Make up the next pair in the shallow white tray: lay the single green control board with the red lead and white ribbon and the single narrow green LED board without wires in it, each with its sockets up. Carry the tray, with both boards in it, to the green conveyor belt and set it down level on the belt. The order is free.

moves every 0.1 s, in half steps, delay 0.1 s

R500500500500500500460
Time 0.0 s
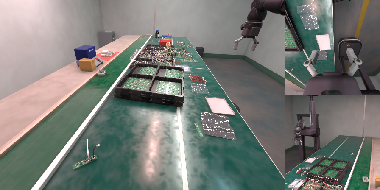C531 R626539424501600500599499483070e635490401

R485500486500500500460
R466500468500498500460
R445500445500496500465
R430500431500494500500
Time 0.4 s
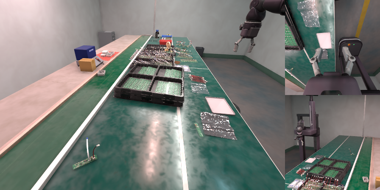C531 R621539419501600500599499484045e632490398

R423500427500494500500
R421500425500494500500
R423500423500494502500
R423500423498494502500
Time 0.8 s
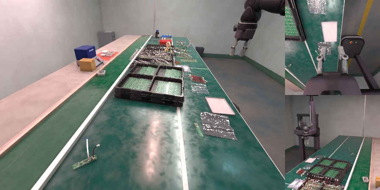C531 R605539403501600500599499489028e619490383

R423500425498494500500
R421500425498494500500
R421500425500496502500
R421500423500496502500
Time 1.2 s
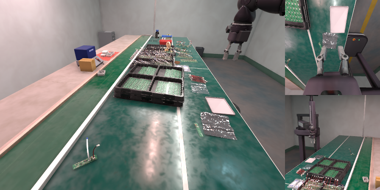C531 R588539387501600500600499493028e605490369

R423500425498494500500
R423500425498494500500
R423500427500494502500
R426500430500494502500
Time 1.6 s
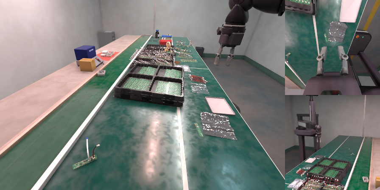C531 R572539370501600500600499497028e591490354

R438500440
R453500454498496500500
R470500471
R485500486
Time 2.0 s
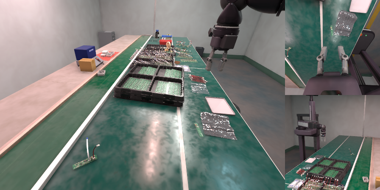C531 R560539358500600500600500500028e580490343

R493500493
hold
hold
hold
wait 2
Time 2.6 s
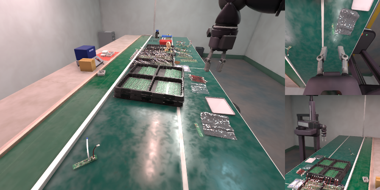C531 R558539357500600500600500500028e578490342

R500506500
R500514500e500514500
R500526500e500526500
R500534500e500534500
R500544500e500540500
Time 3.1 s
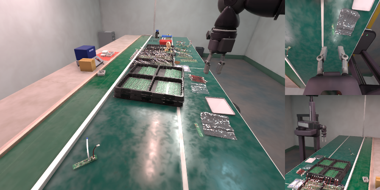C531 R558541357500600500600500500028e578493342

R500552502e500544500
R500558502e500546500
R500556500e500544500
R500558500e502544500
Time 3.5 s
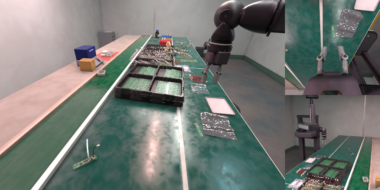C531 R558551357500600500600500500028e578502342

R500556500e502544500
R500558500e502544500
R500558500e502544500
R500558500e502544500
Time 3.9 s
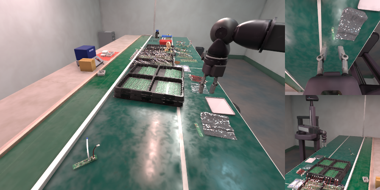C531 R558561357500600500600500500028e578512342

R500558500e502544500
R500556500e502544500
R500556500e502544500
R500558500e502544500
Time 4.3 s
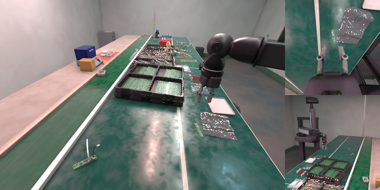C531 R558571357500600500600500500028e578522342

R500558500e502544500
R500558500e502544500
R500556500e502544500
R500558500e502544500
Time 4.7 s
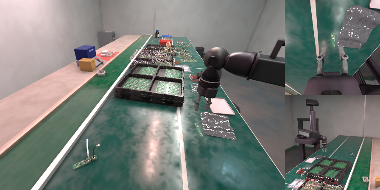C531 R558581357500600500600500500028e578532342

R500556500e502544500
R500558500e502544500
R500554500e502544500
R500548502e502544500
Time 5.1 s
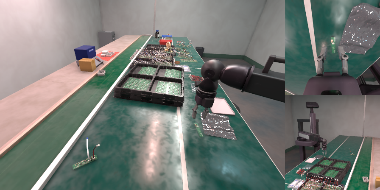C531 R558591357500600500600500500028e578542342

R500536502e502536500
R502520500e502520500
hold
R500500500
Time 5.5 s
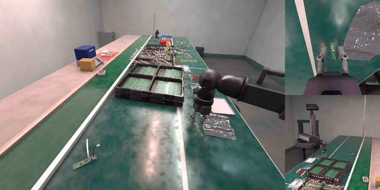C531 R558599357500600500600500500028e578550342

hold
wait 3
R500502500
R500504500
R500506500
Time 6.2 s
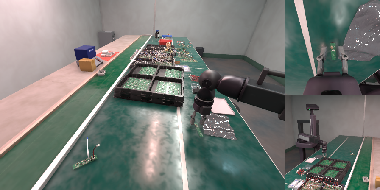C531 R558599357500600500600500500028e578550342

R500506500
R500508500
R500508500
R500510500
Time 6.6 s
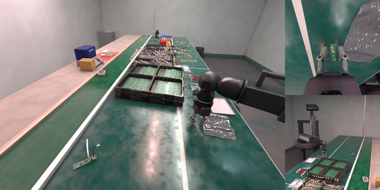C531 R558600357500600500600500500028e578551342

R500508500
R500508500
R500500500
hold
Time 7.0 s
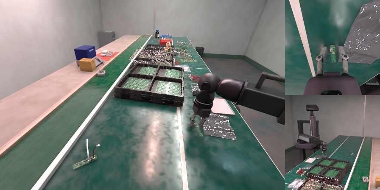C531 R559601357500600500600500500030e578553342

hold
hold
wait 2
R498498500
hold
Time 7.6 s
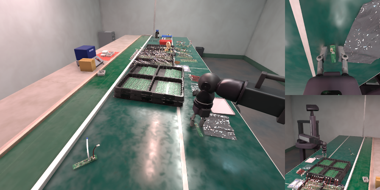C531 R558601357500600500600500500028e578553342

R500498500
hold
hold
hold
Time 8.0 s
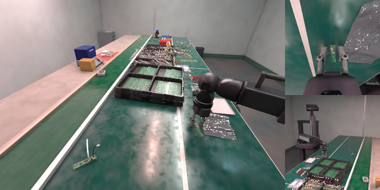C531 R558601357500600500600500500028e578552342

R500498500500500500472
hold
hold
hold
hold
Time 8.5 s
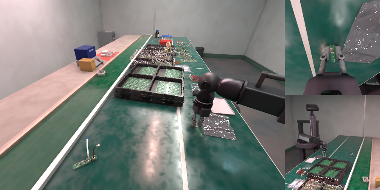C531 R558601357500600500600500500014e578552342

hold
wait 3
R500496500
R500482500e500482500
R500468500e500468500
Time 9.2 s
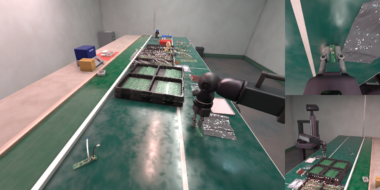C531 R558601357500600500600500500014e578552342

R500460500e500462500
R500466502e500466500
hold
R500496500
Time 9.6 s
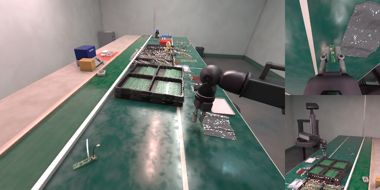C531 R558594357500600500600500500014e578545342

hold
hold
hold
R521500512500520500500
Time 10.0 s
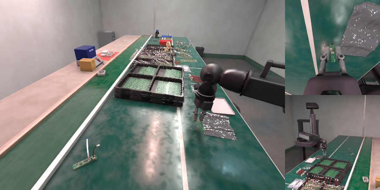C531 R558593357500600500600500500014e578544342

R541500525500542500500
R559500536500560500500
R568500540500570500500
R575500543500574500500
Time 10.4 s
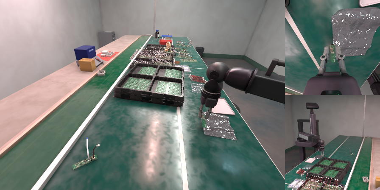C531 R568593362500600500594500467014e585544345

R573500544500574500500
R573500544500574498500
R573500544500574498500
R573500544500574500500
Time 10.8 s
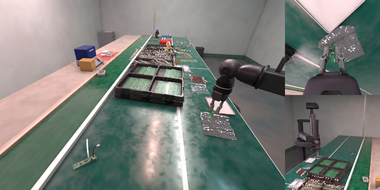C531 R584593372500600500563500422014e599544353

R573500544500574500500
R571500542500572498500
R564500539500568498500
R551500531500554500500
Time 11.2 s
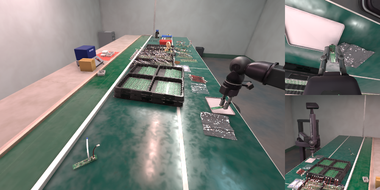C531 R599593381500600499514499401014e612544360

R539500523500538500500
R523500514502522498500
R511500506502512498500
R505500503500506500500
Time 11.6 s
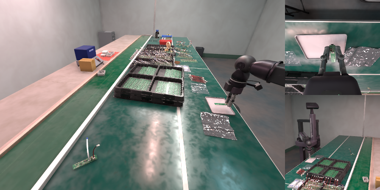C531 R606593386500600500489500401014e619544365

hold
hold
hold
R500506500
R500518500e500518498
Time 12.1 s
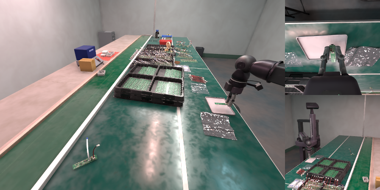C531 R606593386500600500487500401014e620544365

R500528500e500528498
R500528500e500530498
R500518500e500518500
hold
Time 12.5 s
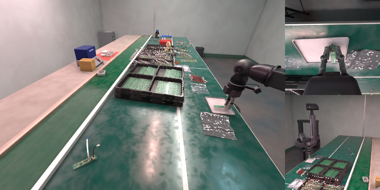C531 R606598386500600500487500401014e620549365

hold
hold
R500500500
R500504500
R500506500
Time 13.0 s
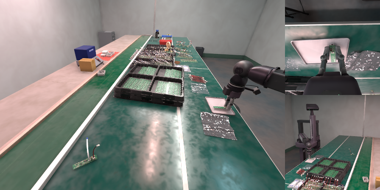C531 R606599386500600500487500401014e620550365

R500506500
R500504500
hold
hold
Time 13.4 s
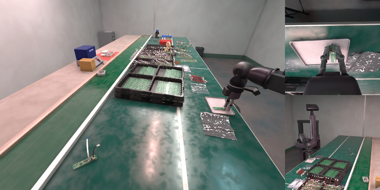C531 R606600386500600500487500401014e620551365

R500500500500500500510
hold
hold
hold
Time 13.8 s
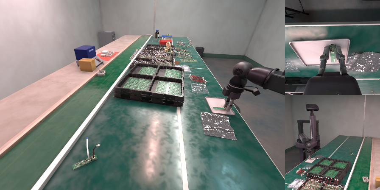C531 R606600386500600500487500401020e620551365

hold
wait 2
R500490500e500490500
R500476500e500476500
R500458500e500464500
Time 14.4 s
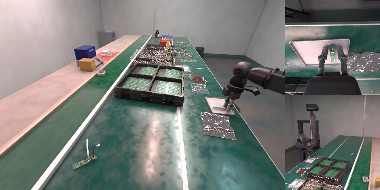C531 R606599386500600500487500401024e620551365

R500446500e500456500
R500440500e500454500
R500442500e500454500
R500444500e500456500
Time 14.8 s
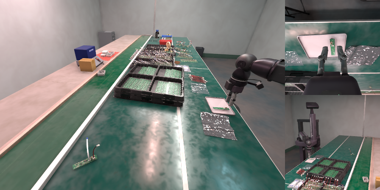C531 R606590386500600500487500401024e620542365

R500440500e500456500
R500442500e500456500
R500448502e500456500
R500458502e500458500
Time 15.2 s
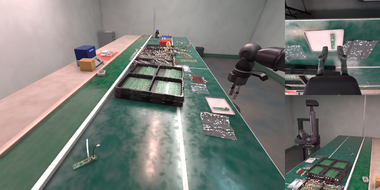C531 R606580386500600500487500401024e620532365

hold
hold
R500502500
hold
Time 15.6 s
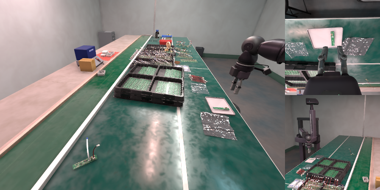C531 R606575386500600500487500401024e620526365

hold
R473498487500496500514
R444498474500492500500
R422500463500490500500
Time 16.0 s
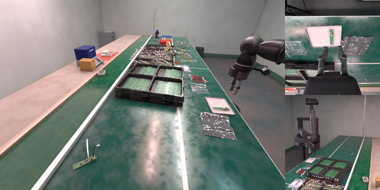C531 R602575384500600500489500401027e618526364

R411500457500490500500
R404500455500490500500
R402500453500488500500
R402500455500488500500
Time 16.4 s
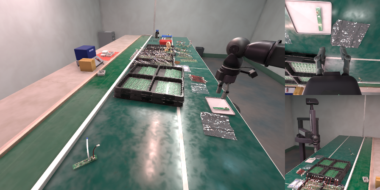C531 R583575375501600500497500400038e602526357

R402500455498488502500
R404500455498488502500
R402500455500488502500
R402500455500488500500
